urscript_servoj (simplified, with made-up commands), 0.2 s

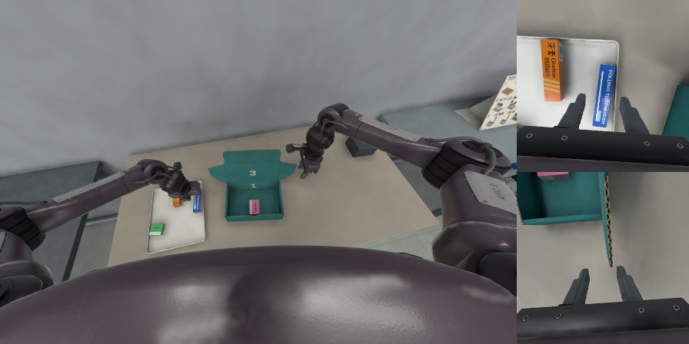R joints 66 43 -82 85 -77 -13 38, 499 -208 166, 0 7 -100, 100 0 0, 40. L joints 44 56 -77 94 -53 -33 121, 455 275 77, 21 3 -98, 13 -99 0, 50. Torso joints 935. Base. Camera 125 -3 790, 52 -3 -85, -5 -100 0
right: servoj([1.1558, 0.7502, -1.4358, 1.4787, -1.3389, -0.2295, 0.6671])
right: rq_move(162)
left: servoj([0.7759, 0.9744, -1.3395, 1.6485, -0.9289, -0.5706, 2.1176])
left: rq_move(138)
set_torso([0.935])
set_base([0.000, 0.000, 0.0000])

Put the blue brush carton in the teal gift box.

left: servoj([0.7653, 0.9654, -1.3477, 1.6294, -0.9026, -0.5687, 2.0914])
